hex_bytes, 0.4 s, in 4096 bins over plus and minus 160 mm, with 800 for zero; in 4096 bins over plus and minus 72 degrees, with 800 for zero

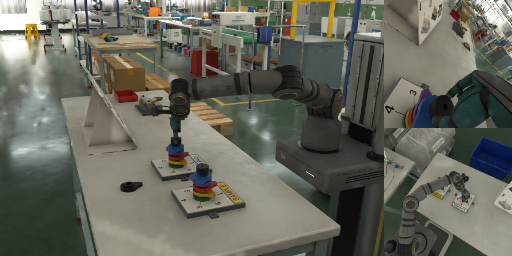R -53 471 1257, -1 100 -2, -3 2 100, 17, tips 13 18 104, 13 59 105, 6 37 53. Base. Camera 585, 0 32 95, 100 0 0

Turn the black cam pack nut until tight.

7FA8027FE7FD7F58EFFA28078337FD8087CD7F68008077F1800800800
